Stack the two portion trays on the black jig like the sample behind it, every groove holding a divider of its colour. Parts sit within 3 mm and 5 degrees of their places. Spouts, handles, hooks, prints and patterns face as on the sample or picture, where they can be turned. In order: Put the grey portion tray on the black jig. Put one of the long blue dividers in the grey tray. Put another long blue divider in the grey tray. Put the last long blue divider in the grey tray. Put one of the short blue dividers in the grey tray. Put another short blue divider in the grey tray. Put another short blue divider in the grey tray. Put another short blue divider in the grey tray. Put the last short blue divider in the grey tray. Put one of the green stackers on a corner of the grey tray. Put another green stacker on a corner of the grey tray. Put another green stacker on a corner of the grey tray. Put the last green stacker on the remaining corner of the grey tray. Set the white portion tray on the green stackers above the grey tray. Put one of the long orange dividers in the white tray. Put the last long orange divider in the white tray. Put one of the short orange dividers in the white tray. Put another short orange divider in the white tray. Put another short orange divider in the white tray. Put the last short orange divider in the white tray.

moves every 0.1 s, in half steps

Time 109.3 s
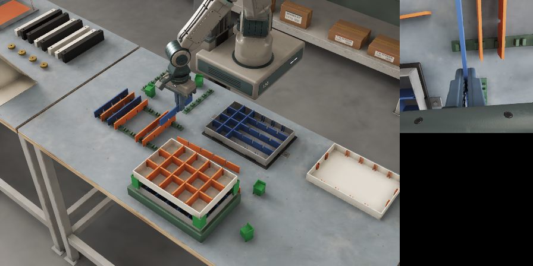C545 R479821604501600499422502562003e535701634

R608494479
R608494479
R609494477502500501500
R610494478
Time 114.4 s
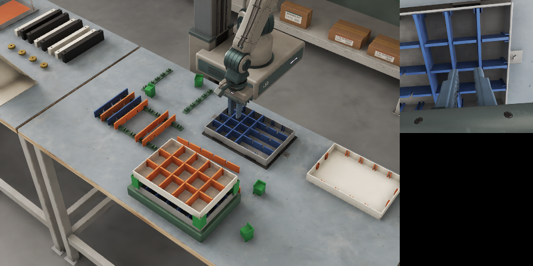C545 R521822598501600500422501562020e556696643

R392498530
R392498530
R391498532
R392498530
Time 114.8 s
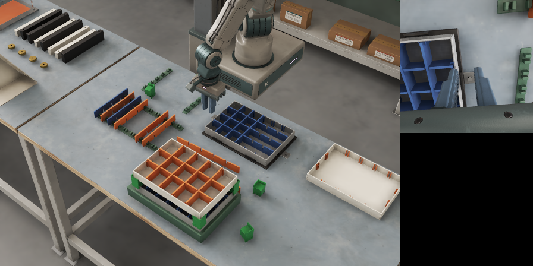C545 R499822604501600500422501562020e545697639

R392496530
R392496530
R392498530501500503500
R392498530
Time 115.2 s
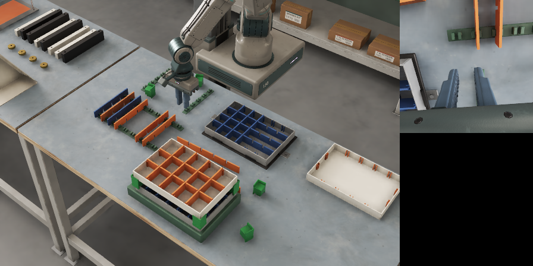C545 R476821610501600500422501562020e533701635

R392498530
R392496530
R392498530
R392498530e434536484
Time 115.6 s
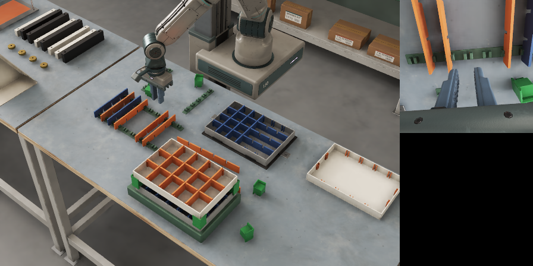C545 R456821615501600500422501562020e519706632

R395498529
R400498527
R418506523
R439516518
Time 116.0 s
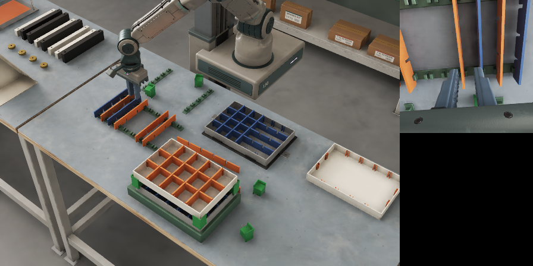C545 R433821621501600500422501562020e506714630

R464524508
R485528503
R497520501
R500510500
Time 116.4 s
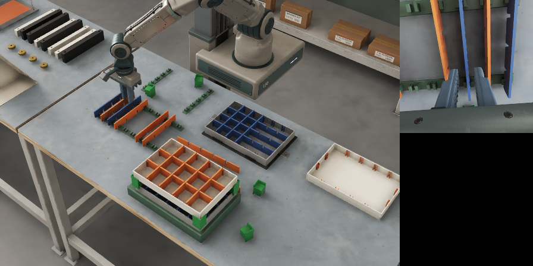C545 R428826622501600500422501562020e500718629

hold
hold
hold
R501506498
